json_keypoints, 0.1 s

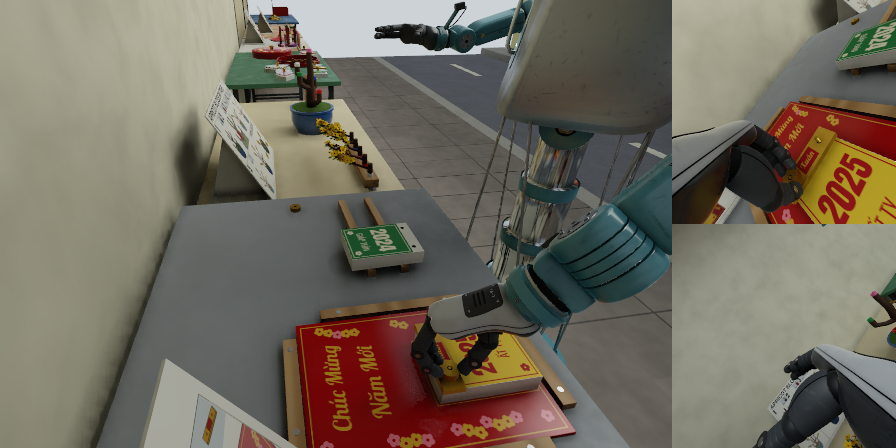R 464 -95 340, 7 100 3, 100 -7 1, 96, tips 15 -12 123, 21 106 124, 4 106 125. L 24 615 58, -1 0 -100, -91 -42 1, 16, tips 16 -30 124, 24 -61 125, 7 -62 125. Base. Camera -23 948 459, 46 -71 -54, -84 -55 0
{"right": {"points": [456.1, -214.4, 336.2, 406.1, -90.9, 339.4, 521.8, -98.5, 340.6], "thumb": [15.0, -12.0, 123.1], "index": [21.2, 105.6, 124.3], "middle": [4.0, 106.3, 125.3]}, "left": {"points": [24.8, 614.8, 177.5, 7.2, 607.2, 57.7, 40.1, 622.5, 57.4], "thumb": [16.4, -30.5, 123.9], "index": [23.8, -61.0, 125.3], "middle": [6.7, -62.3, 124.9]}, "base": [0.0, 0.0, 0.000]}

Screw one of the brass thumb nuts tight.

{"right": {"points": [456.0, -214.1, 336.2, 406.0, -90.6, 339.3, 521.7, -98.2, 340.6]}, "left": {"points": [24.2, 614.4, 177.0, 13.1, 614.1, 57.1, 34.7, 614.8, 57.0], "thumb": [16.2, -43.7, 120.0], "index": [22.6, -55.0, 123.4], "middle": [6.3, -56.2, 122.4]}}
